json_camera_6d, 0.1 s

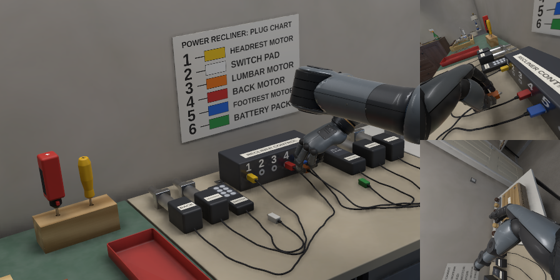R 756 -206 1409, -69 -29 67, 68 6 73, 96, tips 17 -13 122, 29 106 123, 6 107 125, -18 107 121. L 251 66 1660, -20 78 59, 84 -17 52, 9, tips 15 -34 123, 25 -60 125, 6 -60 125, -13 -41 58. Camera 754, -7 -93 -36
{"right": {"position": [0.756, -0.206, 1.409], "rotation": [0.251, -0.956, -0.152, 0.682, 0.063, 0.728], "gripper": 0.096, "thumb": [0.017, -0.013, 0.122], "index": [0.029, 0.106, 0.123], "middle": [0.006, 0.107, 0.125], "ring": [-0.018, 0.107, 0.121]}, "left": {"position": [0.251, 0.066, 1.660], "rotation": [-0.509, -0.598, 0.619, 0.836, -0.172, 0.521], "gripper": 0.009, "thumb": [0.015, -0.034, 0.123], "index": [0.025, -0.060, 0.125], "middle": [0.006, -0.060, 0.125], "ring": [-0.013, -0.041, 0.058]}}

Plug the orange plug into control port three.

{"right": {"position": [0.756, -0.206, 1.410], "rotation": [0.251, -0.956, -0.152, 0.684, 0.065, 0.727], "gripper": 0.096, "thumb": [0.017, -0.013, 0.122], "index": [0.029, 0.106, 0.124], "middle": [0.006, 0.107, 0.125], "ring": [-0.018, 0.107, 0.121]}, "left": {"position": [0.219, 0.082, 1.670], "rotation": [-0.474, -0.607, 0.637, 0.859, -0.160, 0.487], "gripper": 0.000, "thumb": [0.022, -0.073, 0.103], "index": [0.023, -0.039, 0.116], "middle": [0.006, -0.040, 0.115], "ring": [-0.013, -0.041, 0.057]}}
